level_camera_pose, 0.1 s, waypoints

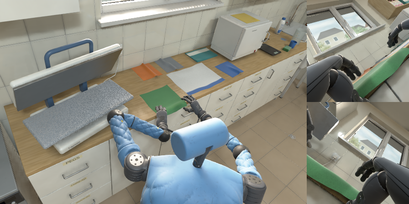R 325 1021 1141, -59 42 69, -28 -91 32, 60, tips 17 8 124, 27 86 125, 6 83 125, -16 83 121. L 156 1023 1017, -8 64 77, 7 77 -63, 55, tips 17 -9 124, 27 -80 125, 6 -81 124, -16 -83 121. Camera 1911, 7 67 74, 99 -10 0
R581755535441542569472409532060t500500500i500500500m500500500r500500500 L539756504492564577507577437055t500500500i500500500m500500500r500500500

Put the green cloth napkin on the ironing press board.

R581756535441543568472410533050t500505500i500493500m500493500r500493500 L539755506495552585504586448045t500496500i500507500m500507500r500507500
